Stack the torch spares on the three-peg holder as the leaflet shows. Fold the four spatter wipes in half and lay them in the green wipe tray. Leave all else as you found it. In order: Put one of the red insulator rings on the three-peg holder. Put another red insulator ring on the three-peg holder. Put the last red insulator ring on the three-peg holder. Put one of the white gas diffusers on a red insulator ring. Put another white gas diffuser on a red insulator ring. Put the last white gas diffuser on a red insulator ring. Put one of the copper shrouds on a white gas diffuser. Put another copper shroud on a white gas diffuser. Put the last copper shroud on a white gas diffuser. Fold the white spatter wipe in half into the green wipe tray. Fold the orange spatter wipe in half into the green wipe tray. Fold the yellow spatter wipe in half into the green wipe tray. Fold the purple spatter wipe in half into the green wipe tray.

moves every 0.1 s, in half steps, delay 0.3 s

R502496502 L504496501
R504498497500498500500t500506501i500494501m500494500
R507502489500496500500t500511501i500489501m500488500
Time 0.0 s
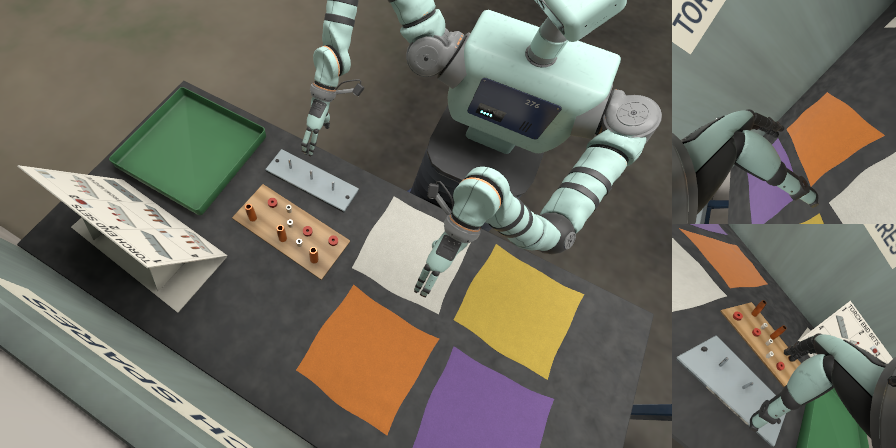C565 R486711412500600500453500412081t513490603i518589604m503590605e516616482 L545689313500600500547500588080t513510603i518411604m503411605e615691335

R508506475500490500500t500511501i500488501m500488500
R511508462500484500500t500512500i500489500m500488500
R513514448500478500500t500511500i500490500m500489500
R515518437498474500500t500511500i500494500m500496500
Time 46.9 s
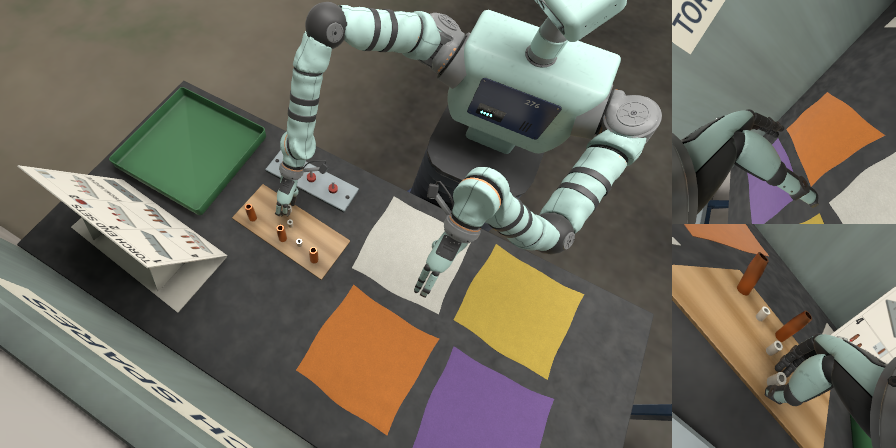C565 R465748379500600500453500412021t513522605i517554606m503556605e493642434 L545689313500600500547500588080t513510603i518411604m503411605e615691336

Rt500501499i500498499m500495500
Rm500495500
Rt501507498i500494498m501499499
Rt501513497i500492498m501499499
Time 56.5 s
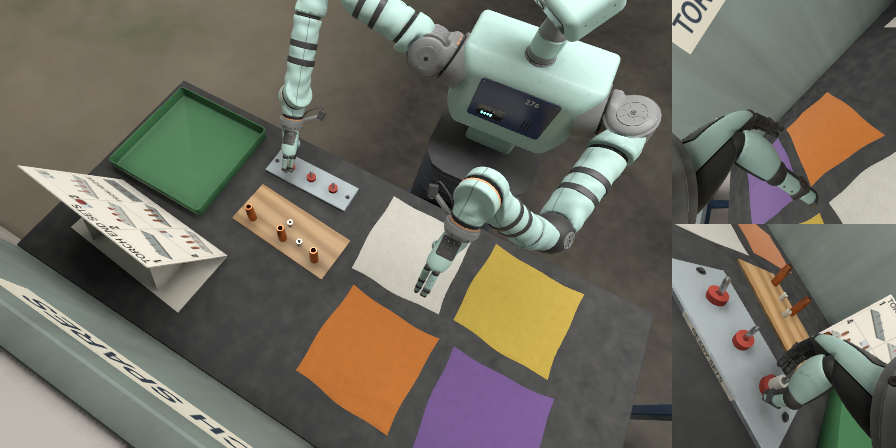C565 R466744415495600499477498403035t513516605i518563605m504563605e493645481 L546689313500600500547500588080t513510603i518411604m503411605e615691336

R502482502500496500500
R502472502500494498500
R502466502499490496500
R502456500501488496500e512490516
R502448498501486496500
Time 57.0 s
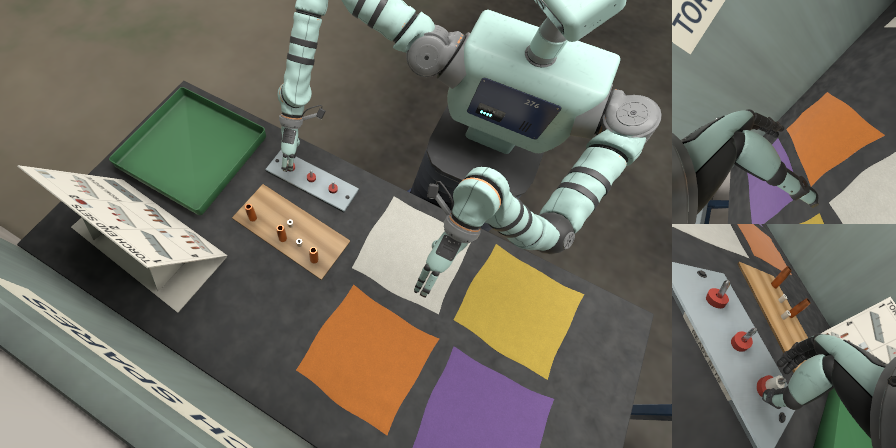C565 R466742415495600499479498402035t513516605i518563605m504563605e493644482 L545689313500600500547500588080t513510603i518411604m503411605e615691336

R501446494501482496500
R502450484501478496500
R503462465502476498500
R503478453500472500500
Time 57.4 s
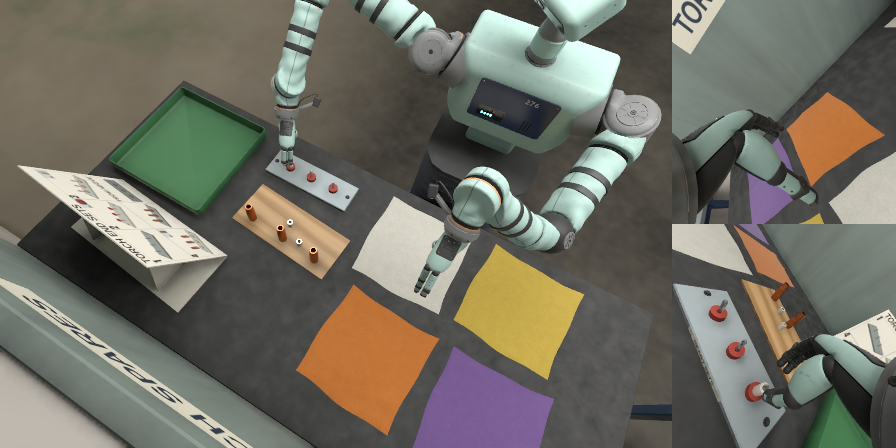C565 R466732414498600499489499401035t513516605i518563605m504563605e496642485 L546689313500600500547500588080t513510603i518411604m503411605e615691336

R504490445500470500500
R504496441500472500500
R505496439500472500500
R506496441500470500500
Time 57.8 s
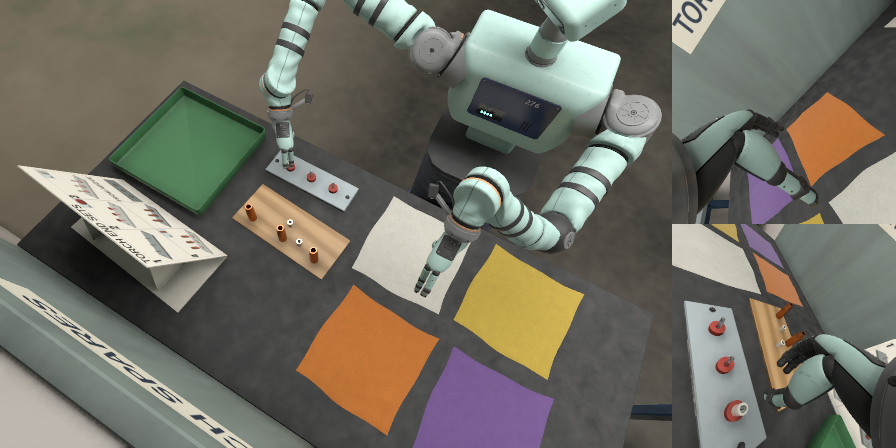C565 R466726406500600500509500400035t513516605i518563605m504563605e494643483 L546689313500600500547500588080t513510603i518411604m503411605e615691336

R506496441498470500500
R506496441498472500500
R504496441500472500500
R504496441500472500500
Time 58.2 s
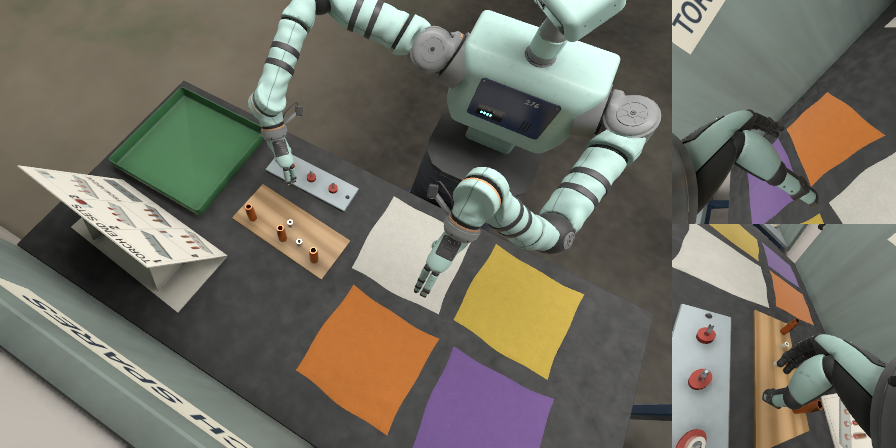C565 R466726393500600500532500405035t513516605i518563605m504563605e487652475 L545689313500600500547500588080t513510603i518411604m503411605e615691336

R505496439498472502500
R506500441498472502500
R505512451500474500500
R505524463500478500500
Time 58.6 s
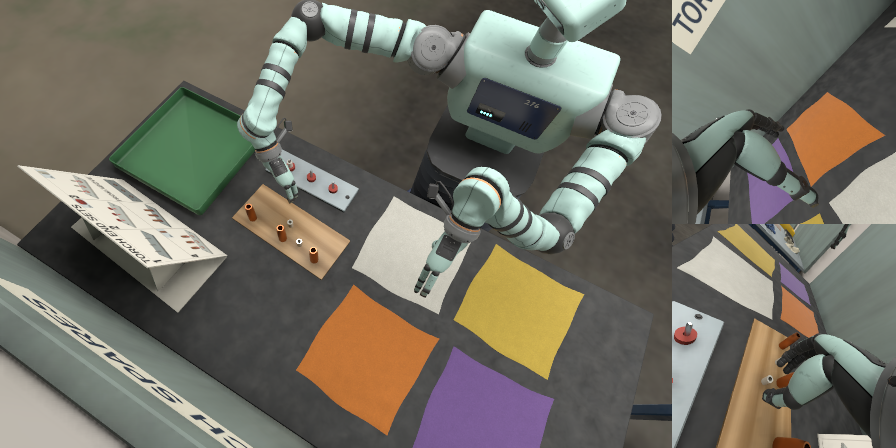C565 R466726379501600500552500414035t513516605i518563605m504563605e482660462 L545689313500600500547500588080t513510603i518411604m503411605e615691336

R503540477500488502500
R503554490
R504556497
R504552501
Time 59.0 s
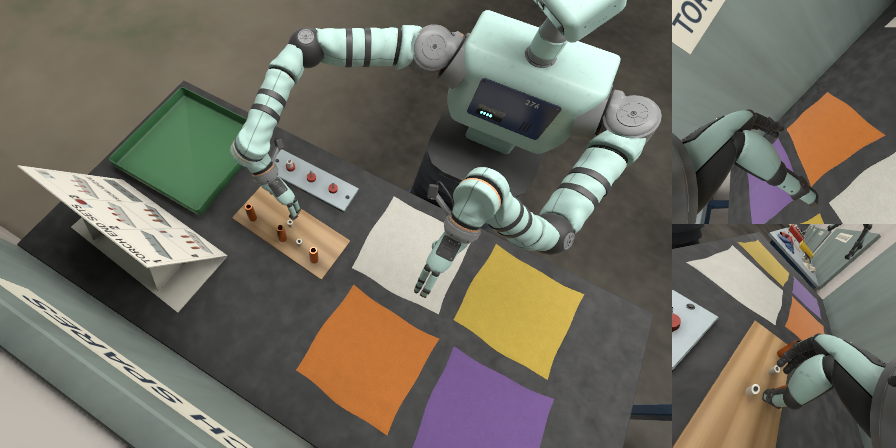C565 R467731369501600500566500425035t513516605i518563605m504563605e480669449 L545689313500600500547500588080t513510603i518411604m503411605e615691336

R504542501e505540495
R502530502e505538495
R502520502
R502512502
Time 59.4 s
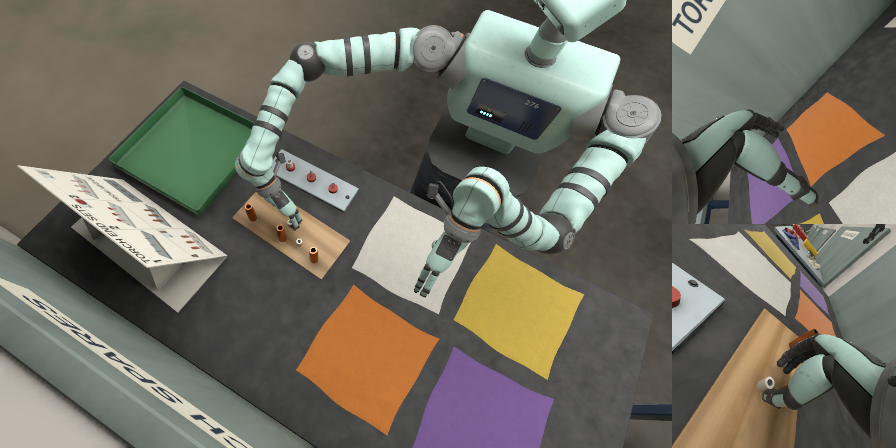C565 R467743368500600501567500426035t513516605i518563605m504563605e481676445 L545689313500600500547500588080t513510603i518411604m503411605e615691336

R504506501
hold
hold
hold
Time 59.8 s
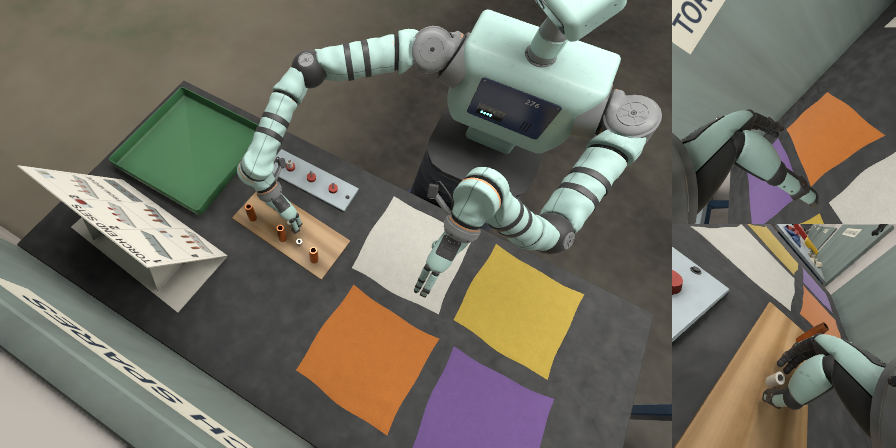C565 R467748368500600500567500425035t513516605i518563605m504563605e481681444 L545689313500600500547500588080t513510603i518411604m503411605e615691336

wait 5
Rt500506500i500495500m500495500
Rt500512500i500490500m500489500
Rt500513500i500488500m500487500
Rt500505500i500495500m500497500
Rt500506498i499497499m500498499
Rt500503500i499497500m500497500
